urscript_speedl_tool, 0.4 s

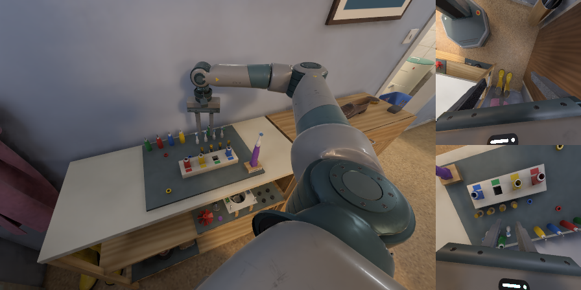R -55 484 582, 0 100 -1, -100 0 4, 40. L -634 341 -117, 0 100 0, -72 0 -70, 128. Base. Head -44 44. Camera 598, 0 70 72, 100 0 0

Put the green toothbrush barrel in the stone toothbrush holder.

speedl(in_tool([-0.183, -0.023, 0.018, 0.00, 0.01, -0.23]), a=5) # right
rq_move(175) # right
speedl(in_tool([0.000, 0.000, 0.000, 0.00, 0.00, 0.00]), a=5) # left
rq_move(0) # left
set_base([0.000, 0.000, 0.000])
set_head([0.00, 0.00])
